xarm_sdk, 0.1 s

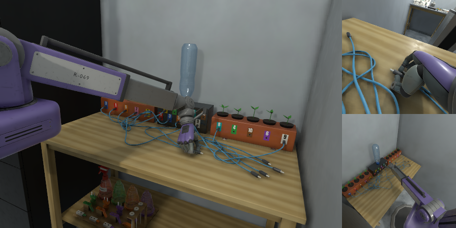R 551 -403 -4, 7 -43 -90, -100 1 -9, 0, tips 20 33 105, 19 58 103, 7 33 75, -8 29 68, -17 30 60. Base. Camera -315 -615 444, 89 35 -30, 38 -92 5
arm.set_servo_cartesian([551.4, -402.5, -4.3, -174.5, -25.6, -92.8])
arm.set_gripper_position(0)
arm.move_thumb(19.9, 32.6, 104.7)
arm.move_index(19.4, 57.8, 102.9)
arm.move_middle(6.7, 33.1, 75.0)
arm.move_ring(-7.7, 29.1, 67.8)
arm.move_little(-17.1, 30.5, 59.7)
base.move(0.0, 0.0, 0.0)

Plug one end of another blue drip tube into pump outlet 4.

arm.set_servo_cartesian([552.2, -402.4, -6.8, -174.5, -25.7, -92.8])
arm.move_thumb(18.0, 33.1, 105.2)
arm.move_index(18.4, 58.7, 104.4)
arm.move_middle(6.2, 34.6, 81.1)
arm.move_ring(-8.3, 30.1, 73.2)
arm.move_little(-17.5, 31.5, 65.5)
base.move(0.1, 0.0, 0.0)
